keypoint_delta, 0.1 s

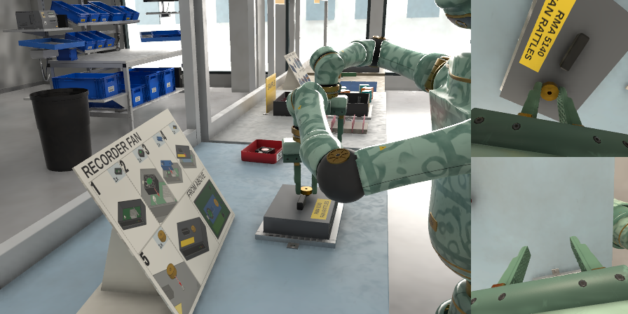R 242 346 1243, 1 100 0, 95 -1 -30, 68. L 156 404 1015, 1 100 1, -100 1 3, 27. Camera 1350, -1 30 95, 100 3 0

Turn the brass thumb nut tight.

R500500500 L500498500488499501514499501
